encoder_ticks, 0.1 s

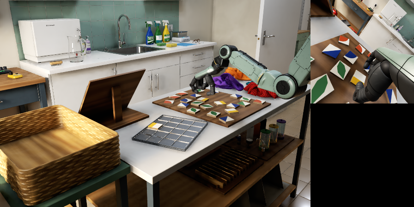R joints -4 20 93 10 -77 -16, 691 92 45, 0 0 -100, 94 35 0, 31, tips 22 22 130, 22 90 132, 8 53 89, -14 49 80. Torso joints 673. Base. Camera -402 1029 488, 82 -48 -32, -51 -86 -2
2008,2276,3102,2167,1168,1868,31,22,22,130,22,90,132,8,53,89,-14,49,80,673,0,0,2048

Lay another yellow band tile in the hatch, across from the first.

2009,2272,3095,2165,1183,1866,31,21,22,130,21,91,132,8,53,89,-14,48,79,673,0,0,2048
